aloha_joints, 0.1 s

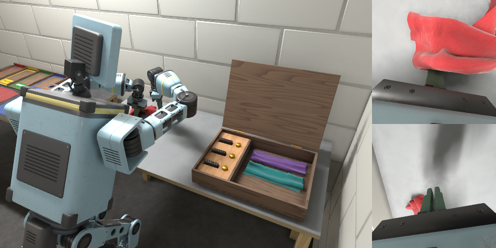R joints 122 21 -84 83 86 -94 -43, 579 -86 111, 7 1 -100, -96 -27 -7, 7. L joints 123 13 -104 73 -89 89 70, 577 94 15, -3 21 -98, 16 -96 -21, 0. Torso joints 344. Base. Camera -550 -805 891, 74 37 -56, 42 -91 -3
[2.152, 0.219, -1.809, 1.279, -1.555, 1.558, 1.218, 0.00, 2.132, 0.368, -1.460, 1.457, 1.510, -1.648, -0.757, 0.06, 0.344, 0.000, 0.000, 0.000]

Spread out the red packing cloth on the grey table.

[2.148, 0.222, -1.810, 1.285, -1.557, 1.553, 1.218, 0.06, 2.132, 0.367, -1.460, 1.454, 1.510, -1.648, -0.758, 0.08, 0.344, 0.000, 0.000, 0.000]
